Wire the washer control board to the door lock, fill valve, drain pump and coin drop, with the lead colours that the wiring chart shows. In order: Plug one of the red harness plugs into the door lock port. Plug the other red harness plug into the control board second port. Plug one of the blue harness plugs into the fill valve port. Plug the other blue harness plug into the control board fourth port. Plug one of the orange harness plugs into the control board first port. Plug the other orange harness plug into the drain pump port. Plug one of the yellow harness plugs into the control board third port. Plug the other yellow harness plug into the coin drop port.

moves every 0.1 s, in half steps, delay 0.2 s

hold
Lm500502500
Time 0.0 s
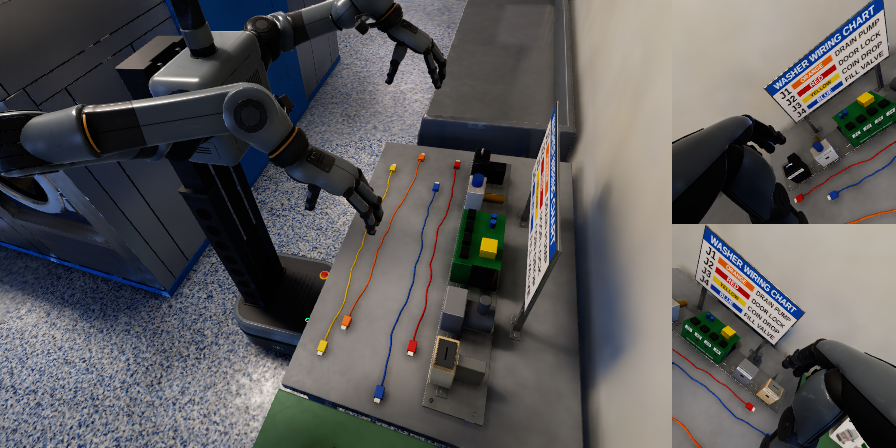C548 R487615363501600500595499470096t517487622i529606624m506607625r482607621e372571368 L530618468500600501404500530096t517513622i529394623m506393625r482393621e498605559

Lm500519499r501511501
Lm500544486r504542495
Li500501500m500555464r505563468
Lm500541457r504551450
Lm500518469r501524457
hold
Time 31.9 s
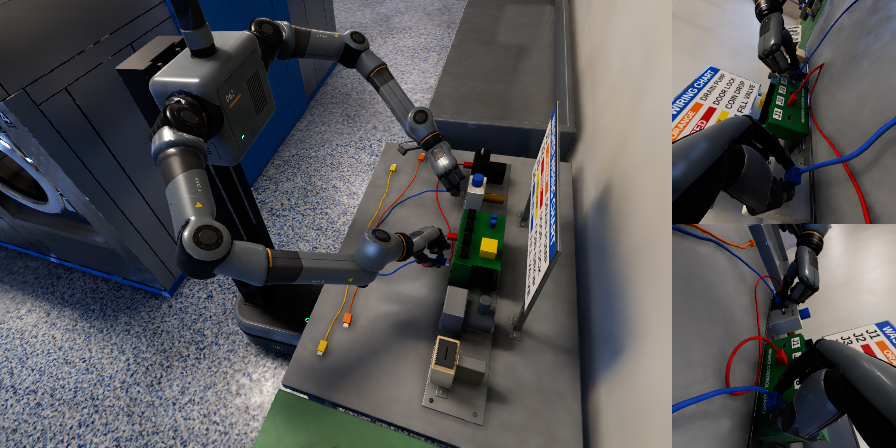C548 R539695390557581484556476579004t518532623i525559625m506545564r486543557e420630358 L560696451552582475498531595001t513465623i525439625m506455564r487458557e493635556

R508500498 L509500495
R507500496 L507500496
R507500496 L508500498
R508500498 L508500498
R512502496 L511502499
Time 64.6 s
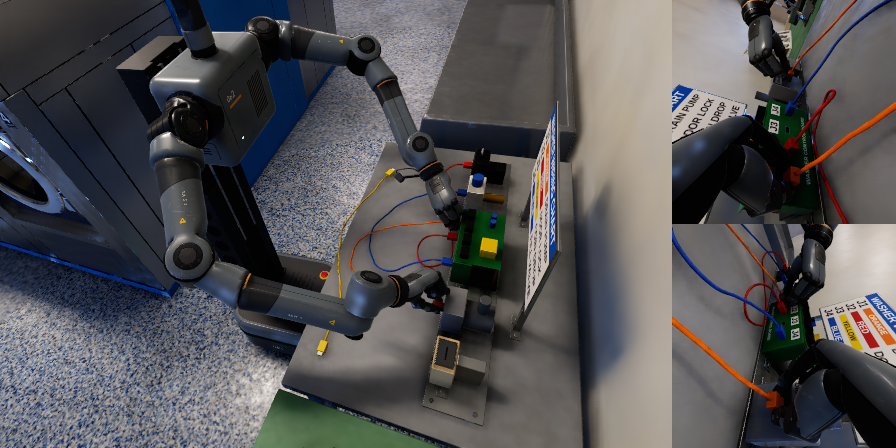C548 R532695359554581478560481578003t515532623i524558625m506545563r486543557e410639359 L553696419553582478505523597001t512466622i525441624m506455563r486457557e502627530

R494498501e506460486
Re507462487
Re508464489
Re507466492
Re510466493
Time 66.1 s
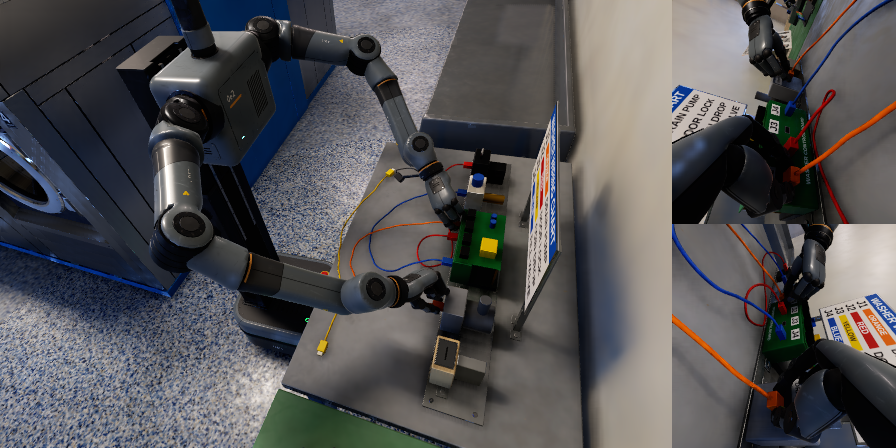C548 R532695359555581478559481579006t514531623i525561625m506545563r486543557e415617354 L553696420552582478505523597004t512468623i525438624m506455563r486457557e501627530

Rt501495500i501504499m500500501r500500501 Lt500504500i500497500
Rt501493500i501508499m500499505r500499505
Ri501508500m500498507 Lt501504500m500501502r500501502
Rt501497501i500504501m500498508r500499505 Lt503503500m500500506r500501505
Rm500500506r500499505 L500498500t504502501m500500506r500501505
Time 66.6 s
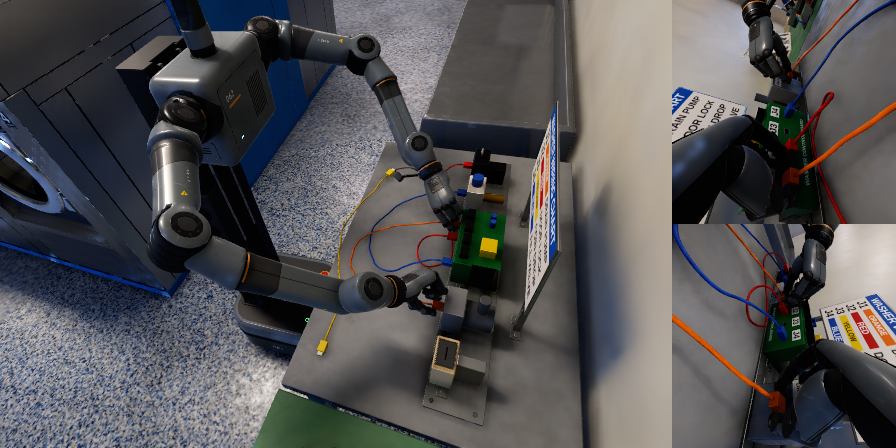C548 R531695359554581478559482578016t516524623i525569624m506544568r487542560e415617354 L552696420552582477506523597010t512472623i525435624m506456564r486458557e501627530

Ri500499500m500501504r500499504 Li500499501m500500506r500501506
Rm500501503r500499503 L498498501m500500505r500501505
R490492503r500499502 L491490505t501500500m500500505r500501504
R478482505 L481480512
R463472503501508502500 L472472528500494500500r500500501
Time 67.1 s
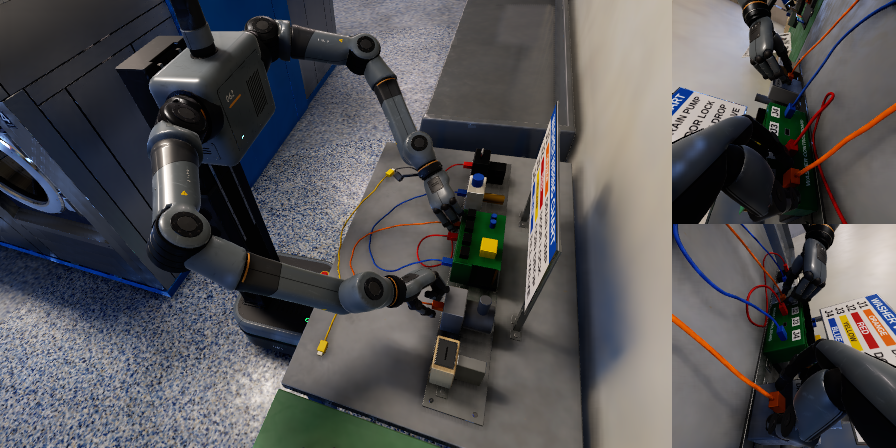C548 R531695360554581478559482578017t517523624i525569625m506544575r487540566e414616354 L552695420552582477506523597012t516474624i525434625m506456573r487460565e502626531

R450466503501516502500 L465468542503486501500
R442470500500524500500 L465470554503478501500
R439476495500532500500 L465474563503468501500
R444480491501536502500 L467482564503464501500
R449484488499536503500 L473486561504462503500
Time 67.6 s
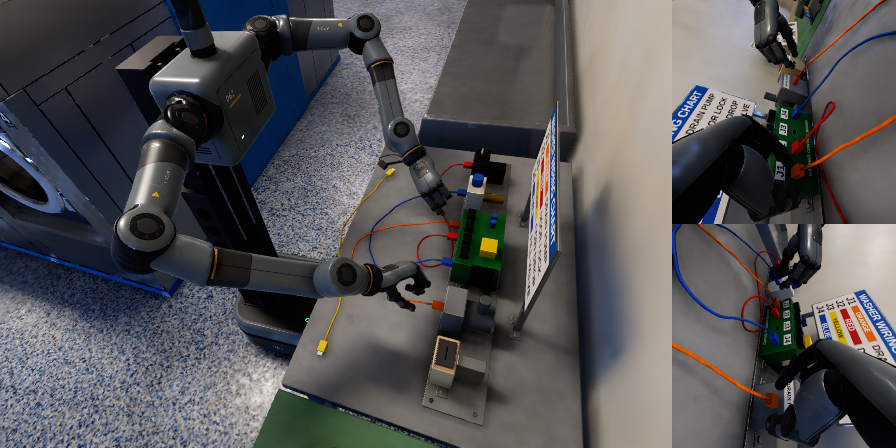C548 R517687359549582469573482566017t517523624i526569625m506544575r487540567e396615352 L543687433555583488489522597012t517474623i525434625m506456575r487460566e503613542

R453490488499534503500 L478492558504462503500i500499500e497476520
R455492487500536500500 L481494555503464501500e497480513
R458494488500536500500 L483494551503464501500e498492510
R456494489499536503500 L481496550504462503500e500498504
R456496489499536503500 L481498550505462502500
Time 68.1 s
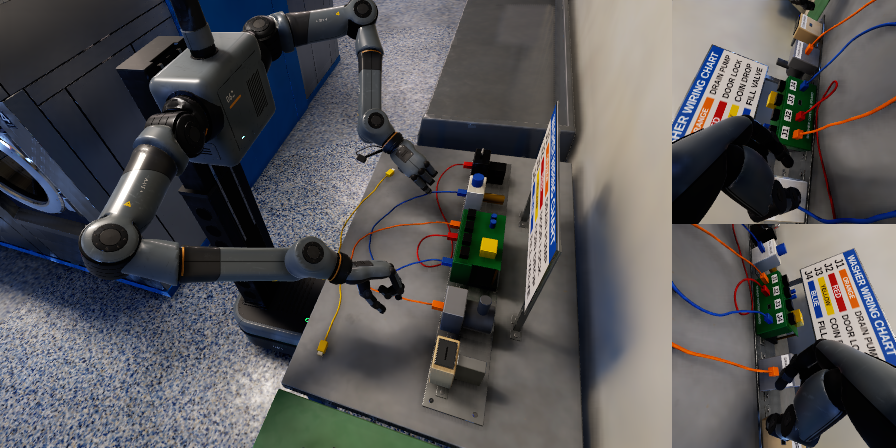C548 R502684355534582455591483537017t517523624i526569625m506544575r487540567e381619354 L536685450554584508456520588013t517474623i525433625m506456575r487460566e502608548

R458496488498536501500 L483498549504462500500
R458498488498536501500 L482500548503462501500
R459500490499536503500 L482502548504462503500
R456500489501536502500 L481502550504462503500e500506500
R456500489501536502500 L479502551503462501500e500506500
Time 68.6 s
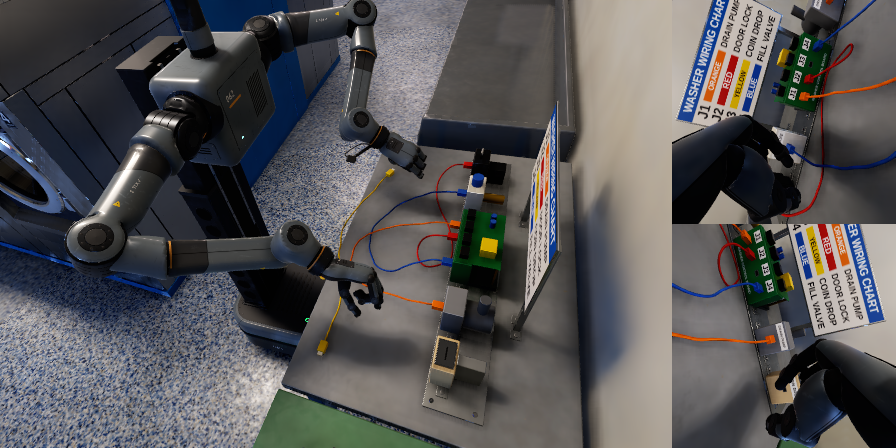C548 R490683351515583446599485504017t517523624i526569625m506544575r487540567e375619355 L531684465546584529427516567013t517474623i525433625m506456575r487460566e501610549

R453504488499536503500 L478504554503462501500e499512498
R451506487499536503500 L479506556504462503500e498514501
R447512489499534503500 L476514559504462503500e497516504
R446518487499534503500 L474520563504464503500
R449526488499532503500 L475528560503468501500
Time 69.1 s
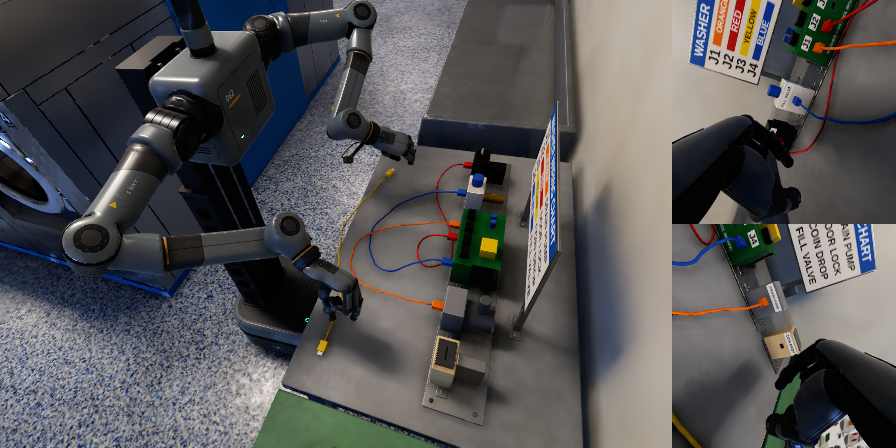C548 R475685348495583445595486470017t517523624i526569625m506544575r487540567e372620357 L524686481531584545408514537013t517474623i525433625m506456575r487460566e501612551

R454534490499528503500 L479536551503474501500
R469540491501518502500 L486540534503486501500
R485538497e500518504 L493538517
R495524498 L498526505
L500510500500500500500
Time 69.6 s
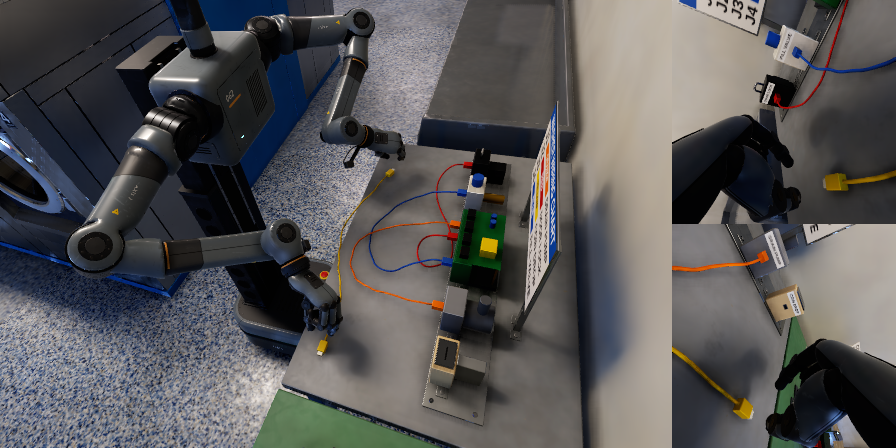C548 R464694346482583447587488452017t517523624i526569625m506544575r487540567e370626359 L519695493521583552403513520013t517474623i525433625m506456575r487460566e499619554

hold
hold
hold
hold
R500510496500502500500 L491504491500514500500t500503500i500498500
R499522489499504498500 L484510486499528498500e500494500
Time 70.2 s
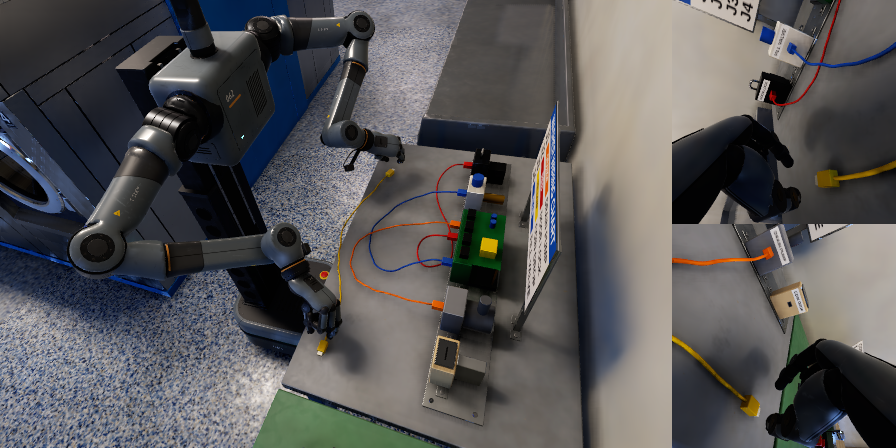C548 R464695345483583447587488452017t517523624i526569625m506544575r487540567e370626359 L519696493521583552403513520013t517474623i525433625m506456575r487460566e499619554

R499528489 L483516489499534498500i500498500e498492505
R500530496499502498500 L487520491499536498500e497490515
R500530500499502498500 L491528496499530498500e497498511
R500526500 L495534498499522498500
R500520500 L497530499
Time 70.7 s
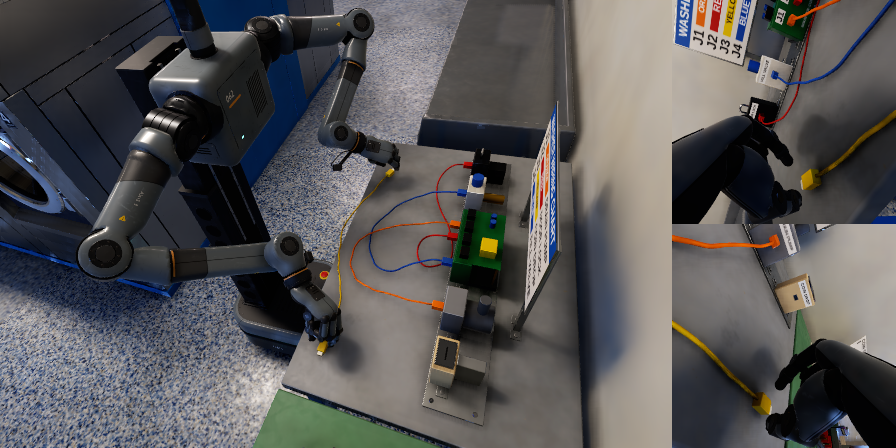C548 R464703344482583447585486449017t517523624i526569625m506544575r487540567e370632360 L515701490536583543413514547017t516477623i526431625m506456575r487460566e499618556

R500514500 L500522500
L500512500
hold
hold
Lt502500501
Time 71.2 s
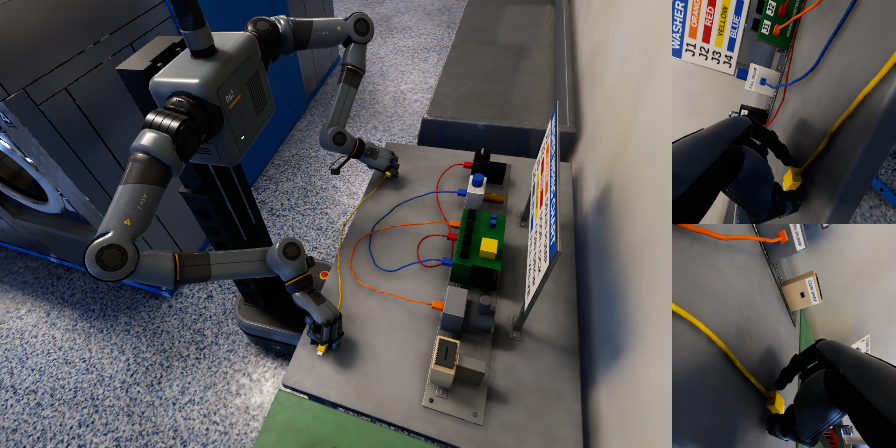C548 R464706344482583447585486449017t517523624i526569625m506544575r487540567e370635361 L515706489539583541415515551016t515476623i526431625m506456575r487460566e498620555

hold
R500502500 Lt503500501
R500504500 Lt503501500
hold
Lt503501500
Lt503501500
Rt501500500 Lt504501500
Rt501504500i500497500 Lt503498500i500504500
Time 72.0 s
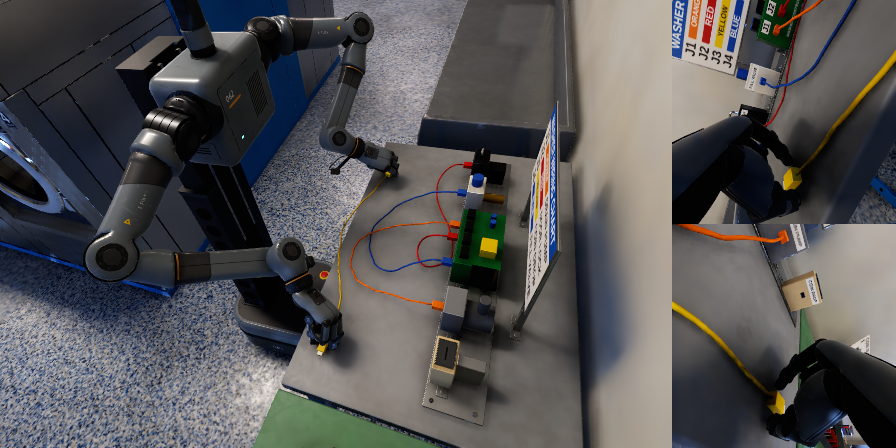C548 R464706344482583447585486449016t516523624i526569625m506544575r487540567e370635361 L515706489539583541415514551016t516476623i526431625m506456575r487460566e498620555

R501502497t501506500i499492500 Lt501492501i499506500
R500500496500498500500i500494500 L499502498t501490501i499506500
R501500497t501505500i500494500 L502502499500500500500t501495500i499506500
Rt500505500i499495500 Lt501497499
Rt500505500 Lt501493498i499507498
R501502502t501504498i500495498 Lt502485496i499513495m500500497r500500497
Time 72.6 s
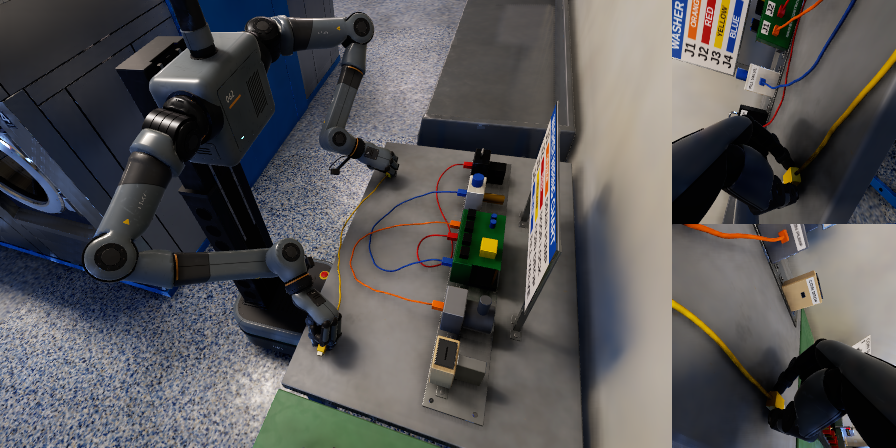C548 R464706343482583447586486450006t516530624i525561625m506544575r487540567e370634361 L515706489539583541415514551006t516470624i525438626m506456575r487460566e498620555

Rt502510497i499489496m500500497r500500497 L500502500t502483495i499516494
Rt502511496i499488495 Lt502489497i499510496m500500497r500500497
R500500500i499489496m500500497r500500497 Lt503491498i499508497m500500497r500500497
Rt501507498i499493497m500500497r500500497 Lt504489497i499510496m500500497r500500497
Rm500500497r500500497 L500500500t504487496i499512496m500500497r500500497
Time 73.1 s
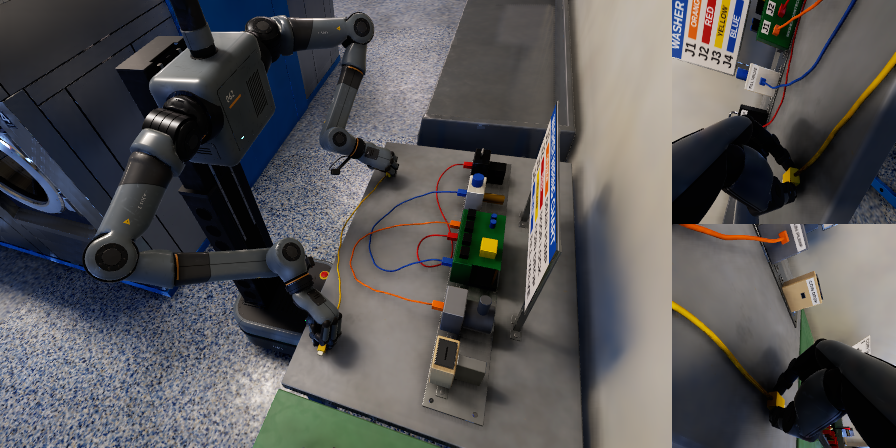C548 R464706343483583447586486450004t516531623i525560625m506544572r487540564e370634361 L515706489539583541415515551003t515467623i525440625m506456571r487460563e498620555

Rt502507499m500500497r500500497 Lt504485495i499514495m500500497r500500497
Rm500500497r500500497 Lt503487497i499512496m500500497
L500500500t502493498i499508497m500500497r500499498
R500496500t502508498i499492498m500500497r500501497 L500498500t503492498i499509497m500500497r500499498
R502484499t502509497i499491497m500500497 L501486497t503491498i499510497
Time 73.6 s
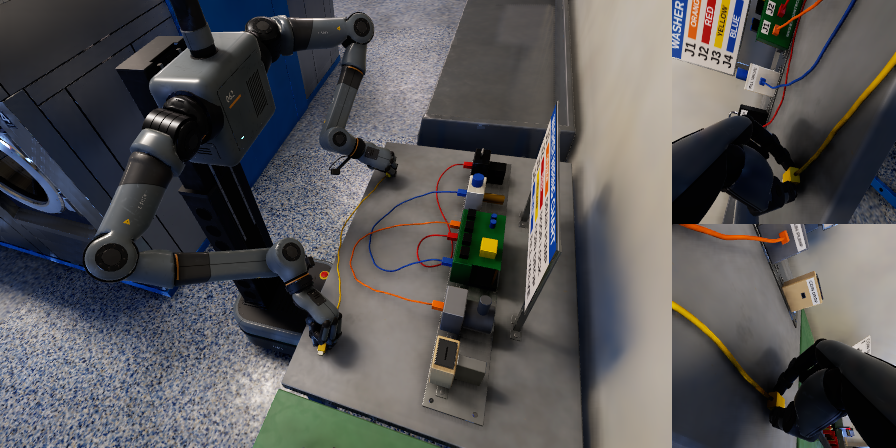C548 R464706343483583447586486450004t516531624i525560624m506544567r487540559e370634361 L515706489539583541415514551003t515467623i525439625m506456566r487459558e498620555

R504470498500496500500t503510497i499490497m500500497 L502472495500502500500t503490497m500499498r500499499
R508458498499486498500m500501498r500501499 L503460485500504500500
R514450497499474498500 L508452471500508500500e507470492
R521454496500466500500 L511452452500518500500e510468484
R526464494500464500500 L516458434499526498500e511474477
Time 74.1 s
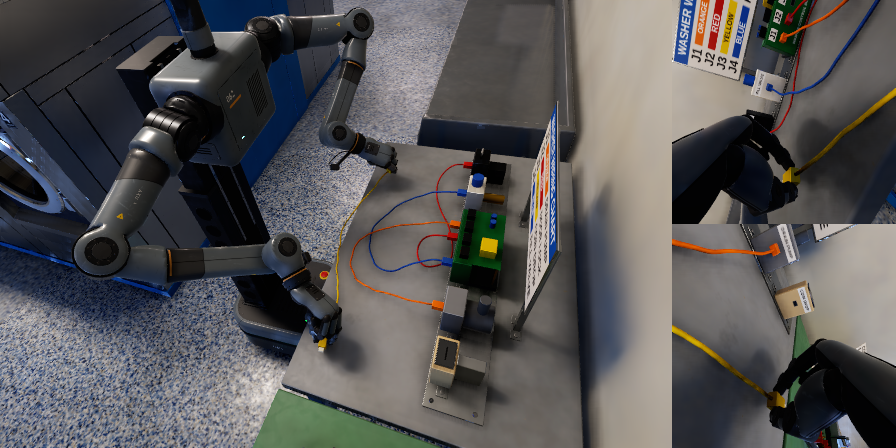C548 R466697343489583445590485460004t516531623i525560625m506545564r487542557e369625359 L516698486540583539417514554004t515467623i525439625m506455563r487458557e499616555

R529472494499464498500 L516466427499530498500e511478472
R530478493499464498500t503512497i499488496r500501500 L516474427499532498500e511476472
R530484493499464498500t503514496i499486495 L516482429499534498500t503488497i499512496r500499500
R530486493499464498500t503516495i499484493 L513488433499534498500t504486496i499515495
R530488493500464500500t503518494i498482492 L512490436499534498500t504484495i499517493
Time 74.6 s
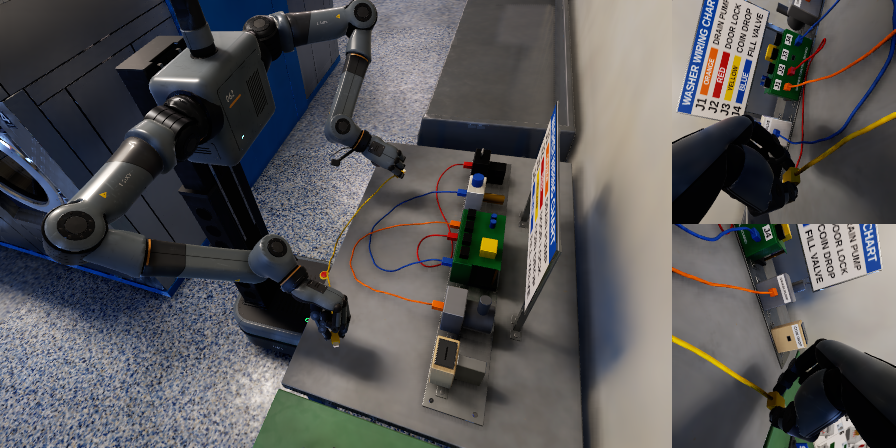C548 R475689341509582444599484493004t516532623i525559625m506545564r486543557e369609357 L521690466550582526436515575004t515467623i525439625m506455563r486458557e502609548

R530492493500464500500t504520493i498480491 L511492438499534498500t504482494i499518492
R530492493499464498500t505522493i498480491 L511494438499534498500t504479493i498520491e503490480
R529494492501464497500t506521493 L511496438499534498500t505478492i498520491e506488477
R531498491501464497500 L508498437499534498500
R532498493499464498500 L508498437499534498500
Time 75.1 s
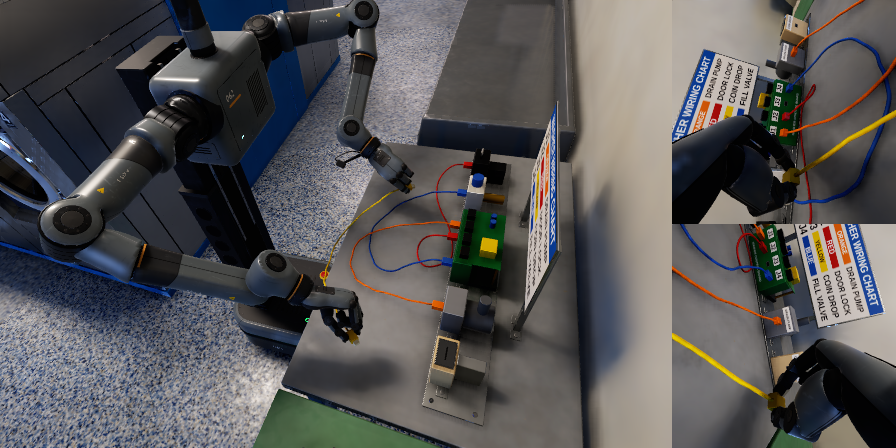C548 R484687339529581450595484527003t514532623i525559624m506545564r486543557e370610357 L524688447558581509463516592003t514467623i525441624m506455563r486457557e503607542

R533498494499464498500 L509498435498534501500
R534500492500464500500 L511502434498534501500
R534502492500464500500 L512504431499534498500e503508462
R536504491499464498500e520516499 L513506424499534498500e502514456
R537508490499464498500e543544496 L515510420499532498500e502526452
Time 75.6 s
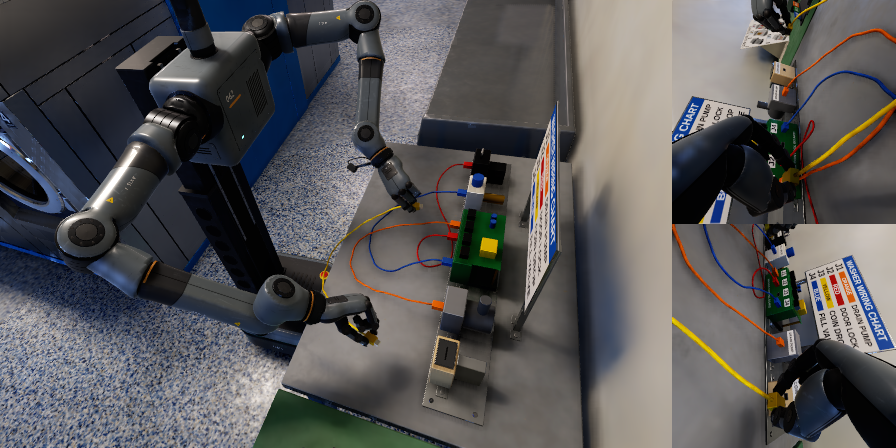C548 R494687338545581462580483558003t515532623i525559624m506545564r486543557e375617355 L527688428558580490495517598002t514467623i525440625m506455563r486457557e504608534

R541510488500464500500 L520514420499528498500
R545518486500464500500 L527516430498518501500
R549518486500466500500 L529520443498510501500
R549518486500478500500 L531518455
R545518486500490500500t507518494i499482493 L531518468500502500500t507479493i498521491
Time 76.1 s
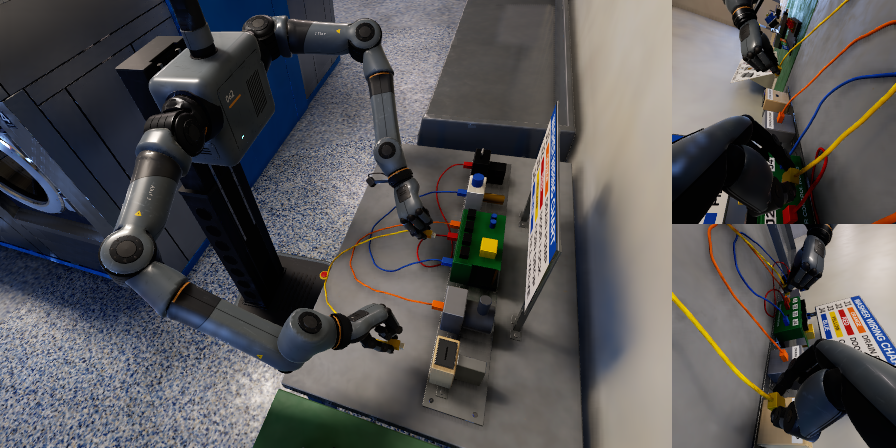C548 R506691335556580479555483582003t515532623i525559624m506545564r486543557e392630355 L533692407556580477517517597002t514467623i525440625m506455563r486457557e503616520

R536516491500496500500t507516495i499484494 L526514480
R528512493t506509498i499490497m500500499r500500499 L519510488t507482494i498518493
R513506495t504509498 L511506495t507484495i499516494
Lt506490498i499510497r500500499
Rt502510497
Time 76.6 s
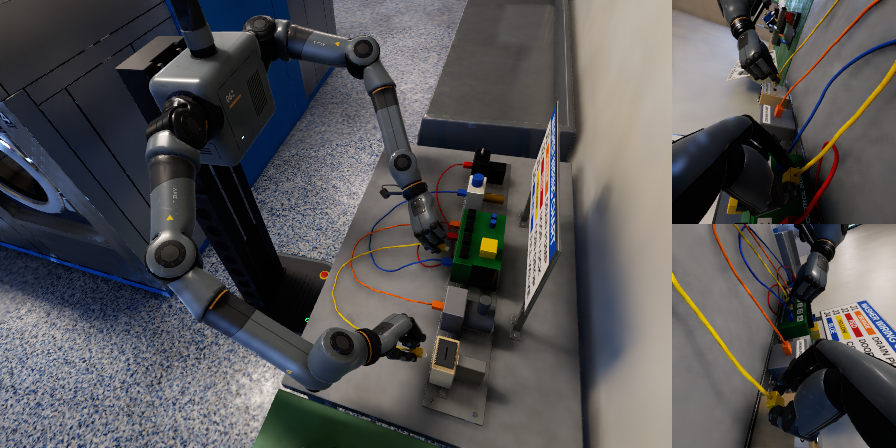C548 R516695332557580482550483585005t518531624i525560625m506545563r486543556e404635357 L540696401555580477517516597003t515467623i525440625m506455563r486457557e501622514

Lt503490497i499510496
hold
hold
hold
R499500498
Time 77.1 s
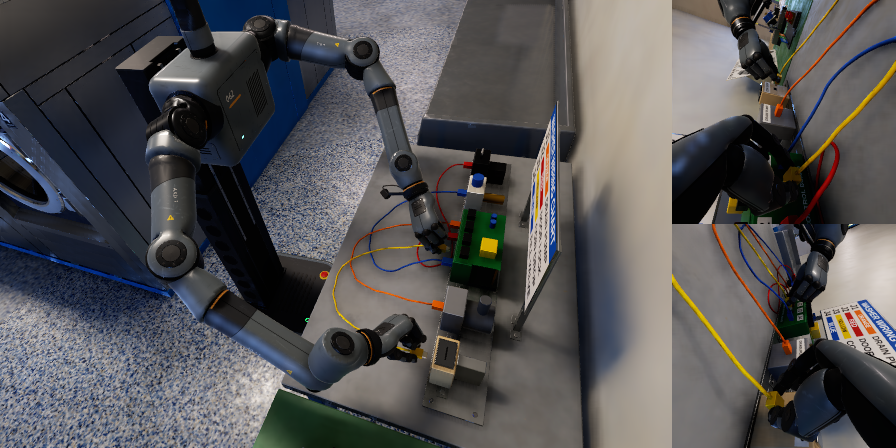C548 R515695332557580482551483584005t518531623i525560625m506545563r486543556e404635357 L540696401555580476517517597004t517468624i525439625m506455563r486457556e501623514

hold
hold
hold
R504500498501498502500 L505500502502502504500
R507500496503496505500t501510497i499490496m500500501r500500501 L513500503503502505500
R510502497 L513498500502502504500
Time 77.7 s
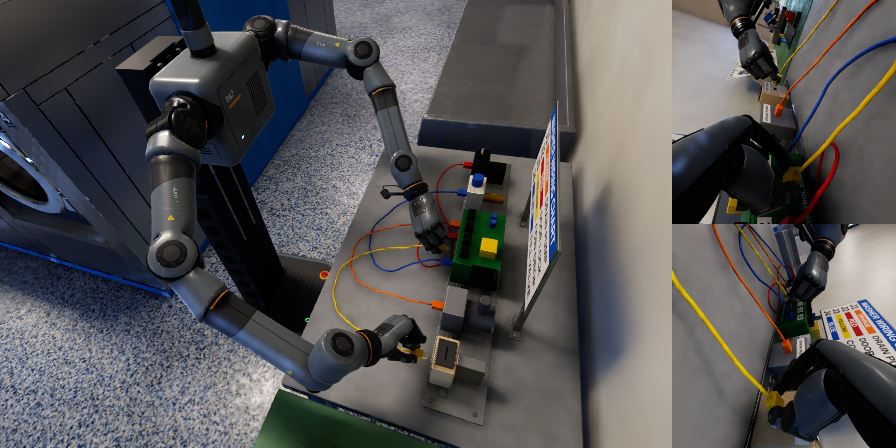C548 R515695332557580482551483585005t518531623i525560625m506545563r486543556e405635357 L540696402555580476518516597004t517468624i525440625m506455563r486457556e501622514

R510500497 L508500498
R507498496 L505500497
R505500497 L508498498
R507500496 L508498498
R510500497 L508500498t501490497r500500501
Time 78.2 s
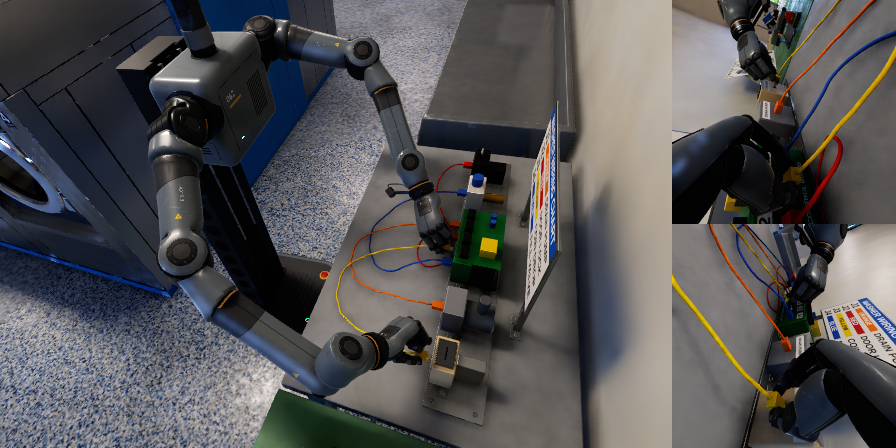C548 R518695331556582484550483585005t517531623i525559625m506545564r486543557e410636358 L543696401553582477518516597004t517468624i525439625m506455563r486457556e501622512

R508502498 L510502497
R508500498t502511497i499490496 L510502497
R507500496t502514496i499487495 Lt502487496i499512496
R507502496t502516495i499485494 Lt502485495i499513495
Rt503518495i499484494 Lt502483495i499516494
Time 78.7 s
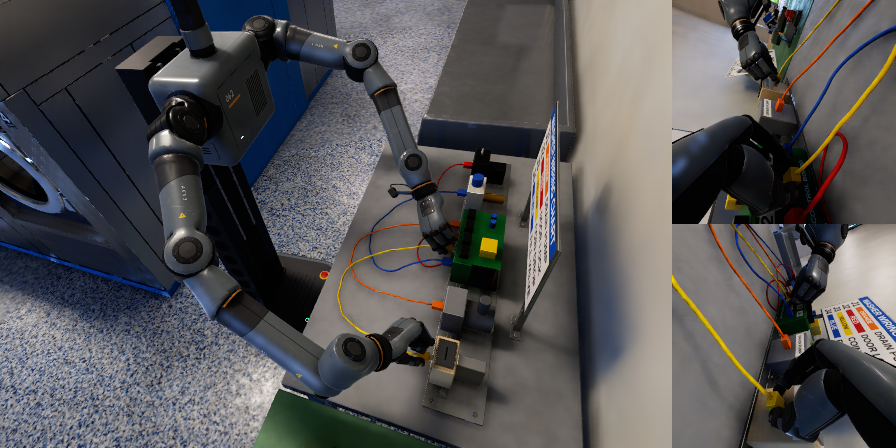C548 R519695331556582484550483585005t517531623i525559624m506545564r486543557e412636359 L544696401553582477519516597004t517468623i525440624m506455563r486457557e500623511

Rt503520493i499482492 Lt502481494i498518493
R506502499502502499500t504526491i498476489 L508502498498498501500t503475491i498523490
R508502498509506495500t505532486i498470484 L508504498490494503500t505467485i498530484
R510504497517510494500t505533485i497469483 L511504499485490505500t506466485
R512504496517508494500t506533485 L515504499487490505500
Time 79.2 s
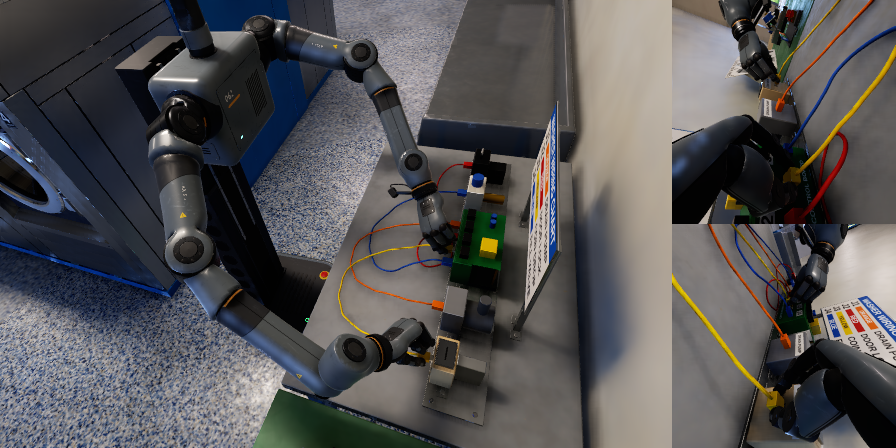C548 R519695330556582484550482584004t516532623i525558624m506545564r486543557e412637359 L544696400553582476518517597003t515468623i525441624m506455563r486457557e500625512

R514504497512506496500 L516506496492492502500
R517506498500500500500 L517506494504498498500t509466485
R521506496492496502500t509532485 L520504492512502496500
R523506497492496502500 L522504491510502497500
R524506499498498501500 L526506494504500498500
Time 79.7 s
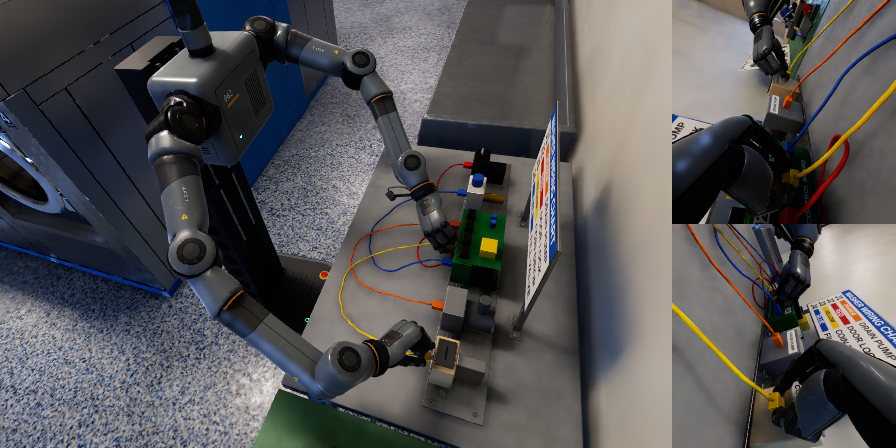C548 R519695330557581488553474580002t514532623i524558624m506545564r486543557e414638360 L544696401552581475512522597002t513468623i524443624m506455563r486457557e499627512

R525506496504502498500 L528506493496498500500t508466484i498528484
R527508495507504496500 L528508493492496502500
Rt506533486 L529508494495496503500
R525508496504500498500
hold
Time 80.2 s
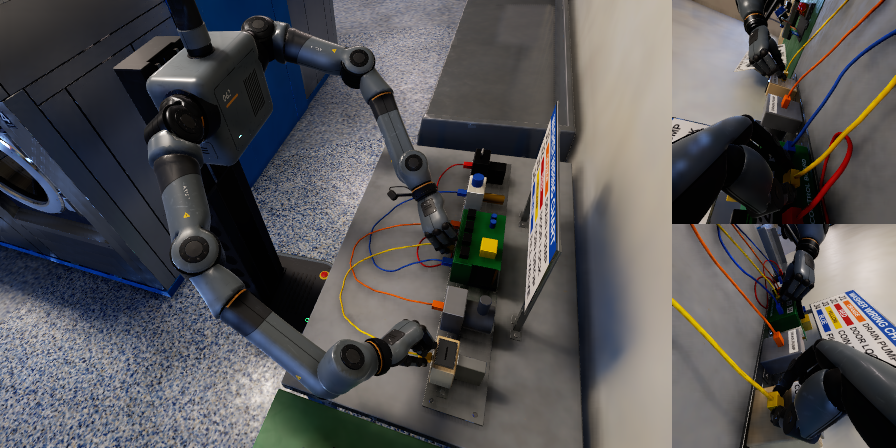C548 R520695330557581488554474580003t515532623i524557624m506545564r486543557e415639361 L545696400552582474512523597003t513468623i524443623m506455563r486457557e499629512

R525510496
hold
L526508493499498498500
R524510494504504498500 L522510495494494501500
R524510494507506496500 L523510497490492503500
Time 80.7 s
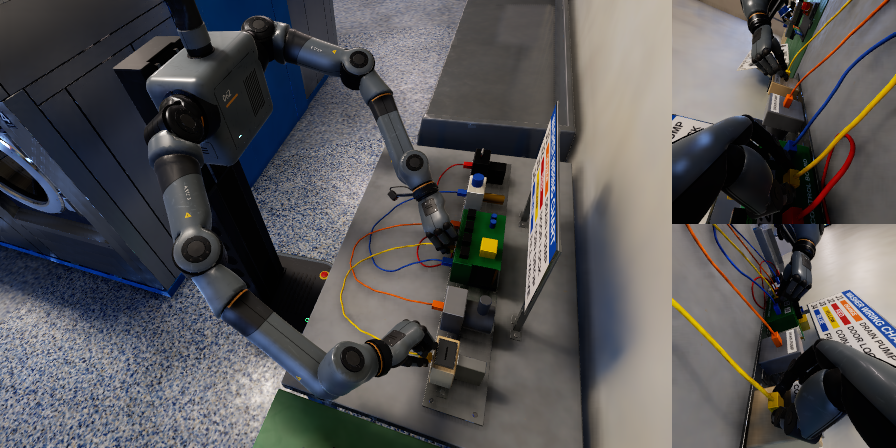C548 R520695330557581489554473580003t514531623i524556624m506545564r486543557e416639361 L545696400552582474511524597003t513468623i524443623m506455563r486457557e499630512

R525512496507506496500 L525510496491494505500
L525510496495496503500
R519510497498500501500 L523510493502498499500
R521510496493498504500 L523508493507502496500
R521510498 L524508494
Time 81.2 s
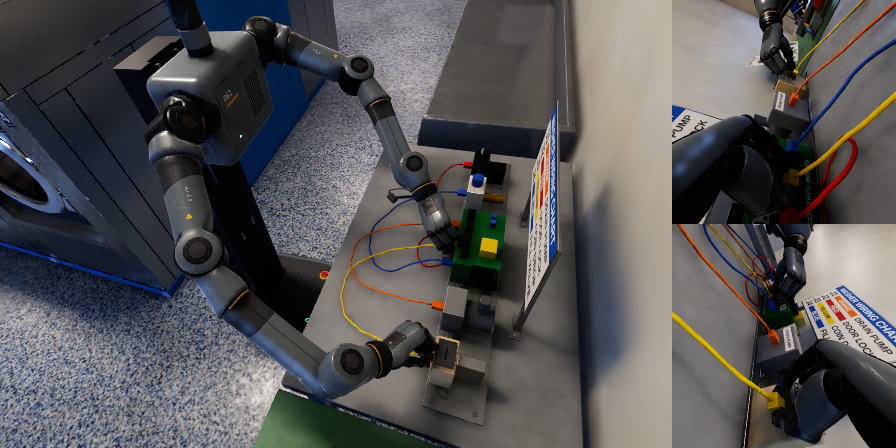C548 R521696330558581490556469577003t513531623i524556624m506545564r486543557e416640361 L545696400551581471507529595002t512468623i524443623m506455563r486457557e497634514

L524510494
R521510496502500499500 L524510494498498501500
R521512496504500498500 L524510494496496502500
R521512498504502498500
hold
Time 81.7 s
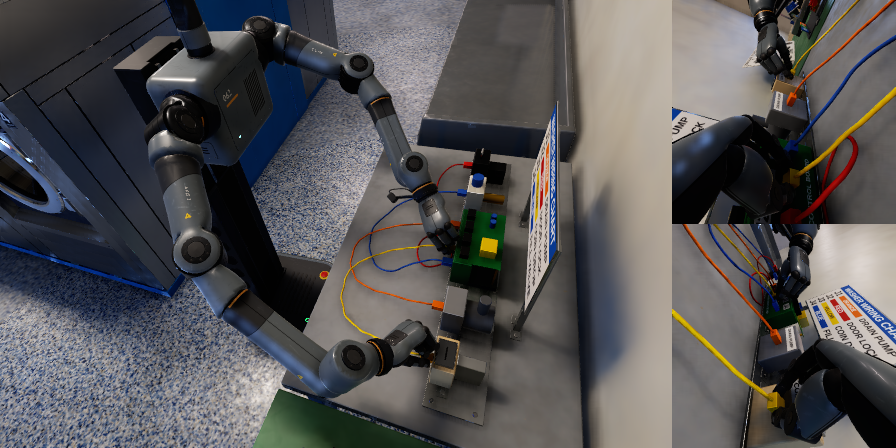C548 R521696330557581488556471578003t513531623i524556624m506545564r486543557e416640361 L545696400551581472507528596002t512468623i524443623m506455563r486457557e497634513

hold
R517508498 L518508495
R511506499 L513506498
R505504502 L506504499
R501502502 L503502501
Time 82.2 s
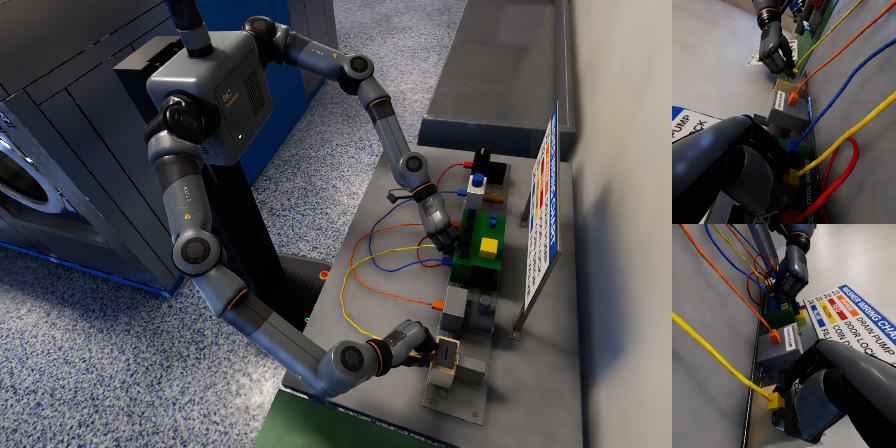C548 R521696330558581488557470577003t513531623i524556624m506545564r486543557e414640360 L545696399551581472506528596002t512468623i524443623m506455563r486457557e498634514

R497500504 L498500501
R494498505 L493498504
hold
R496496504 L494496501
hold
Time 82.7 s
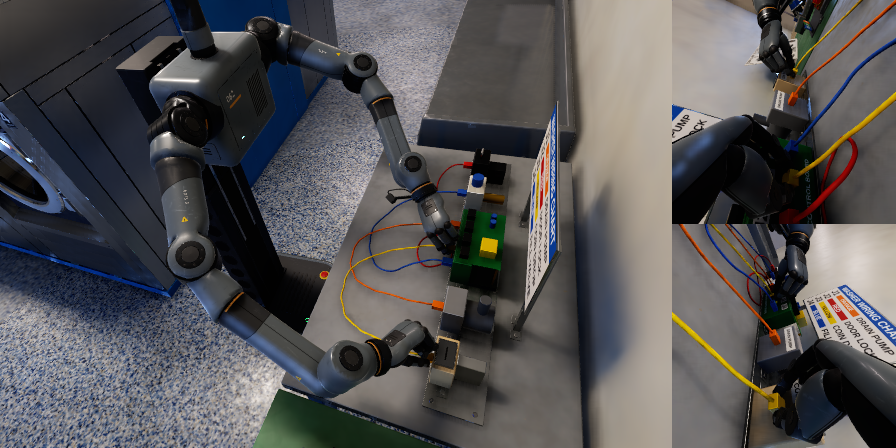C548 R521696330558581489557470577003t512532623i524556624m506545564r486543557e411639359 L545696400552581473506528596002t511467622i524443624m506455563r486457557e498633516

R496496505
R496496502500500500500 B500500500
hold
hold
hold
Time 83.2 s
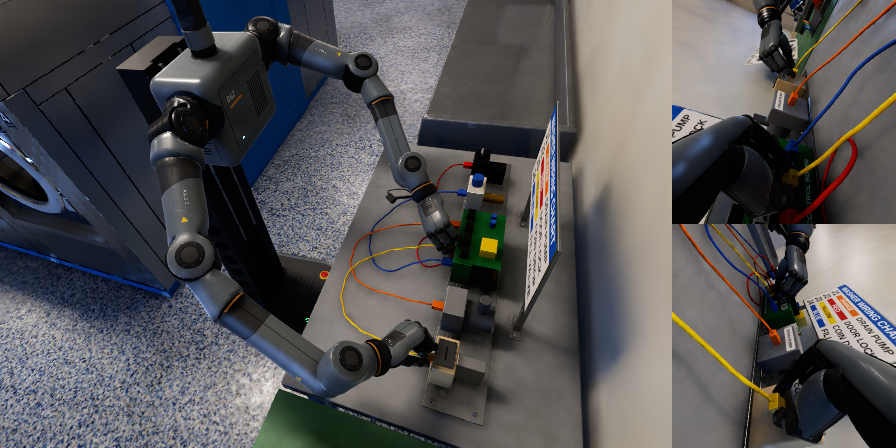C548 R521696330558581489557470576002t512532623i524557624m506545564r486543557e411639359 L545696400551581473506528596002t511467622i524443624m506455563r486457557e498633516

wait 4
Rt510531487i498472484 Lt510469487i498528485
Rt505516496i499485494 Lt505484495i499514494
R495496503500498500500t500499500i500500501 Lt500501500i500501500
R493498504i500501500 Li500499500
Rt500499499i500501499 Lt500501500i500499500
R496498502t500499500i500502499 Lt500501500i500498500
Rt500498500i500503500 Lt500502500i500497500
Rt503493500i501509500m500499505r500498504 Lt504505500i501494500m500501505r500502504
